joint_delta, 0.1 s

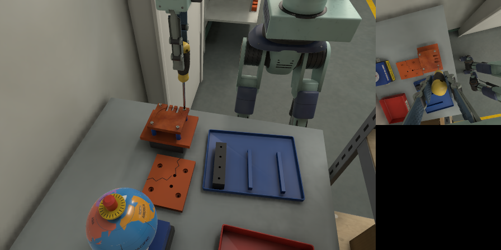R joints 61 27 26 93 -13 62 62, 411 -340 266, 1 0 -100, -100 6 -1, 32. Torso joints 396. Base. Camera 902 -241 589, -65 -12 -75, -14 99 -3

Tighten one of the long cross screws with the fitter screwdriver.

R456492443504522492699491 B500500500
